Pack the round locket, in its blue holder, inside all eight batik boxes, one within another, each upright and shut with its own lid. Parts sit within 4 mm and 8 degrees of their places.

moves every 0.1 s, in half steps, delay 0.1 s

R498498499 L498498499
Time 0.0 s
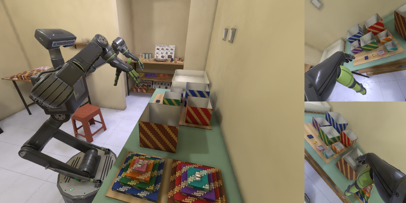C529 R465564420500600500600500507096t515488623i521606624m504606625r487607622l472604602e420544348 L464573515499600500400499493096t515512623i521394624m504394625r487393622l472396602e404557573

hold
Ri501500500r500489501l500498501
Ri502500500m501500500r500458494l502476507
R498498500i502500500m502500500r502437467l506446496
Rm502500500r503451448l507440468
Rl505463455
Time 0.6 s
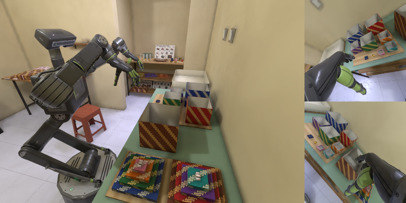C529 R465564420500600500600500507096t515488623i523605624m505606625r488561613l474575609e421544348 L464573515499600500400499493096t515512623i521394624m504394625r487393622l472396602e404557573

Rl501490466
Rl500500486
Rr500500495l500501494
R498494499 L498492500
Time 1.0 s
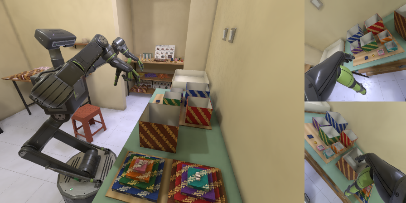C529 R465564420500600500600500507096t515488623i523606624m506606625r490540571l478538563e421544348 L464573515499600500400499493096t515512623i521394624m504394625r487393622l472396602e404557573

R498480499e500482500 L498480500e500482500
R498464500e500464500 L498464499e500464500
R498452500e500456502 L498450499e500456500
R498448499e500458502 L498448500e501456498
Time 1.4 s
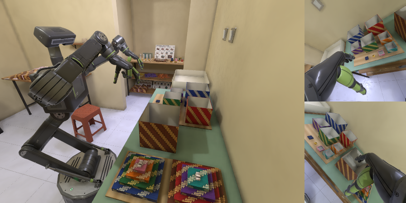C529 R465560420500600500600500507096t515488623i523606624m506606625r490540566l479539560e420540348 L464569515499600500400499493096t515512623i521394624m504394625r487393622l472396602e404552573

R498452499e500460502 L498454500e502460500
R498460500e500460500 L498458500e500462500
R498460500e500462500 L498460499e500462500
R496462499e500464500 L498462499e500464500
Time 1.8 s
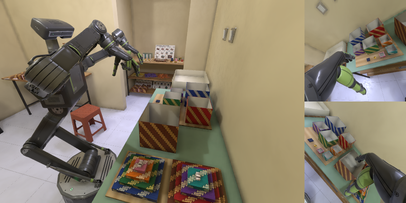C529 R465550420500600500600500507096t515488623i523606624m506606625r490540566l479539560e421531349 L464559515499600500400499493096t515512623i521394624m504394625r487393622l472396602e404543573

R496468499e501466498 L498468499e500466502
R498478499e501472496 L498478500e499474504
hold
hold
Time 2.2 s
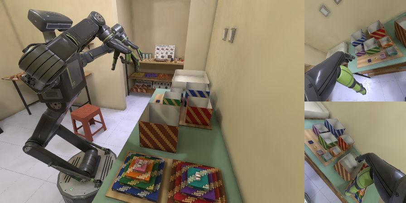C529 R465543420501600500600499507096t515488623i523606624m506606625r490540566l479539560e421523348 L464552515499600500400499493096t515512623i521394624m504394625r487393622l472396602e404536573

hold
hold
hold
B503501498
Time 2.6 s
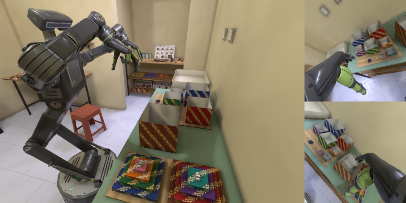C529 R465543420500600500600500507096t515488623i523606624m506606625r490540566l479539560e420523348 L464552516499600500400499493096t515512623i521394624m504394625r487393622l472396602e404536573

L498498499 B510502491
B521505481
B532507472
B540509464
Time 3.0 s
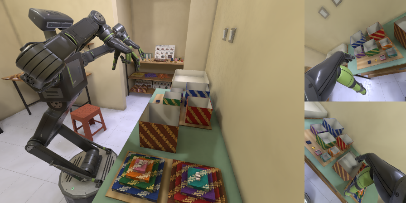C529 R468543417501600500600499503096t515488623i523606624m506606625r490540566l479539560e423523347 L471552512500600501400500497096t515512623i521394624m504394625r487393622l472396602e419536573

B547510458
B551511455
B552511454
B551511455
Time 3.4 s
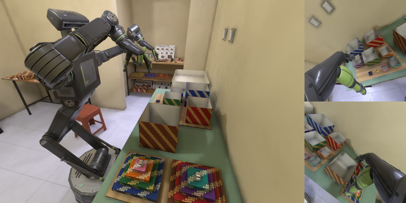C529 R483543409500600500600500492096t515488623i523606624m506606625r490540566l479539560e428523345 L497553504499600500400499508096t515512623i521394624m504394625r487393622l472396602e446536570

B547510458
B541508463
B533507470
B524505479
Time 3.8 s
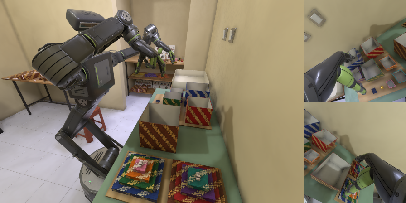C529 R498544398500600500598500479096t515488623i523606624m506606625r490540566l479539560e434523342 L523553491499600501402499521096t515512623i521394624m504394625r487393622l472396602e481536563

B513503489
hold
hold
hold
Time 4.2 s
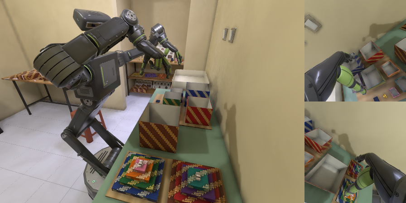C529 R501543394500600500597500475096t515488623i523606624m506606625r490540566l479539560e436523340 L530552485499600501403499525096t515512623i521394624m504394625r487393622l472396602e491536560

hold
hold
R504502500
hold
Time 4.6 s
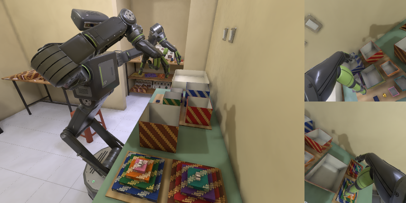C529 R501543394500600500597500475096t515488623i523606624m506606625r490540566l479539560e436523341 L530552486499600501403499525096t515512623i521394624m504394625r487393622l472396602e492536559

hold
hold
hold
R497506492t500511501i500485501m500488500 L507504503
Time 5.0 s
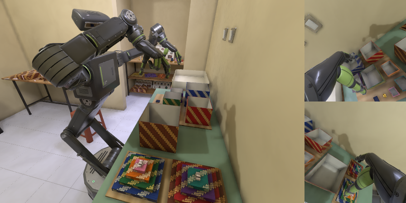C529 R501543394500600500597500475096t515488623i523606624m506606625r490540566l479539560e436523341 L530552486499600501403499525096t515512623i521394624m504394625r487393622l472396602e492536559

R497514481 L518512505
R494526464t500514501i500488500m500488500 L532524510
R490538450t500512500i501489500m500488500 L547534518500502500500
R487550435t500512500i501488500m500488500 L560544524
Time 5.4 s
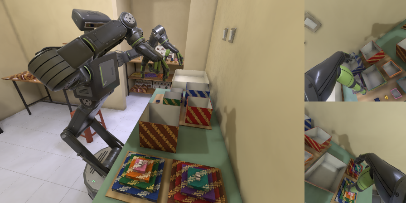C529 R501548389500600500597500475074t515502625i523590625m506593625r490540566l479539560e431528336 L536557487499600501403499525096t515512623i521394624m504394625r487393622l472396602e492539561

R485558424t500511500i500488500m500488500 L571550526499502498500
R485560420t500511500i500495500m500488500 L575554526
R486560421t500509500i500495500m500495500 L575554529499502498500
R486560421t500503500i500496500m500495500 L575556529
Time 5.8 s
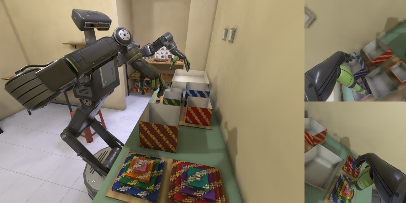C529 R498559374500600500597500475049t515514625i524577626m506579625r490540566l479539560e421537330 L550567492499600500404499527096t515512623i521394624m504394625r487393622l472396602e492544562

R486560421t500503500 L576556530501502497500
R486560421t500503499i500498499m500497499l500500499 L576554528e510518489
R485560424t501513498i499494499m500493498r500500498l500500498 L576554528499502498500e516514480
R488554432t500501500i500501500m500499500r500501500l501500500 L576554528499502498500
